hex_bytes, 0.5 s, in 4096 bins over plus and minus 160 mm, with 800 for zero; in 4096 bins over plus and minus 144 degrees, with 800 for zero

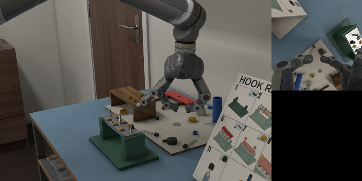R 116 409 1059, -6 100 -1, -97 -6 23, 20, tips 0 -23 158, 30 125 157, 0 20 160, -30 123 159. Base. Camera 540, -2 31 95, 100 5 0

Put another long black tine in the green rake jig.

79165AB5B7C87F3839DEA800800800800800800800800800800800800800800800
